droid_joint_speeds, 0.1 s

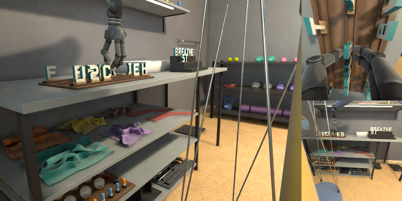R joints 78 19 -109 100 -68 -23 -15, 674 12 880, 12 0 -99, -99 -8 -12, 24, tips 0 -36 177, 15 10 178, -15 11 178. Torso joints 911. Base. Camera -118 645 906, 64 -74 -21, -76 -65 -2

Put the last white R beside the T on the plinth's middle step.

[-0.01, 0.00, 0.00, -0.01, 0.00, 0.00, -0.01, 0.86, 0.000, 0.021, 0.001, 0.000, -0.030, -0.010, 0.000, -0.021, -0.007, -0.001, 0.000, 0.000, 0.00]
